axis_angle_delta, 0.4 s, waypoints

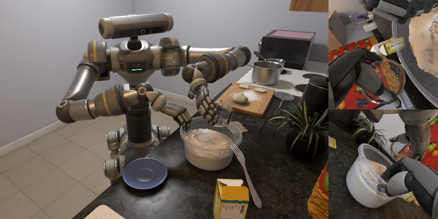R 593 148 99, 24 35 -91, 52 74 42, 1, tips 13 38 103, 17 52 105, 4 50 105, -11 53 102, -24 55 91. L 671 241 181, 59 67 -46, -75 67 0, 81, tips 13 11 103, 18 -89 104, 4 -87 106, -10 -84 102, -23 -83 88. Camera 1284 -50 551, -87 15 -47, 18 98 -1

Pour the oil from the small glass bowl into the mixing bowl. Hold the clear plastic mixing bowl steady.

right position: -0.1 -0.1 0.2; rotation: 0.69 0.56 -0.47 0.3; gripper: 0.0; thumb: 0.1 1.6 -0.8; index: -0.1 -1.2 -0.5; middle: 0.0 -0.4 -0.2; ring: 0.1 -0.4 -0.2; little: 0.0 -0.3 -0.1
left position: 0.0 0.0 0.0; gripper: 7.1; thumb: -0.3 -2.5 0.4; index: -0.1 1.2 0.2; middle: 0.0 1.0 0.1; ring: 0.0 0.5 0.0; little: 0.0 0.0 0.0
